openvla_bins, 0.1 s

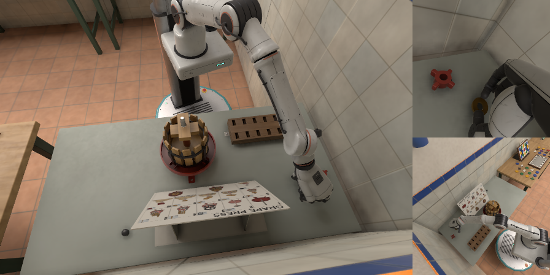R 402 208 790, 4 44 89, 62 69 -37, 16, tips 24 39 155, 25 91 157, 9 63 90, -14 59 80, -31 59 73. Base. Camera 806, 0 -48 -88

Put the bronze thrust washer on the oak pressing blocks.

116 121 119 128 126 125 2 128 128 128 128 128 128 128 128 128 128 129 127 128 128 128 128 128 128
